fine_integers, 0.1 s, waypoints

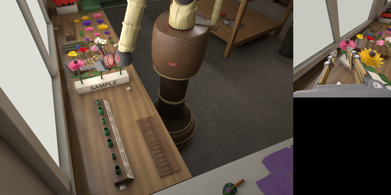R 514 -417 1097, -14 -88 -46, -99 16 0, 36. Base. Camera 1239 148 1772, -65 -20 -73, -30 95 0
51407,-41662,109693,14101,-16501,8551,3625,0,0,0

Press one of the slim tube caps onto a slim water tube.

49234,-44936,111351,13840,-17441,7681,3626,-62,6,-1
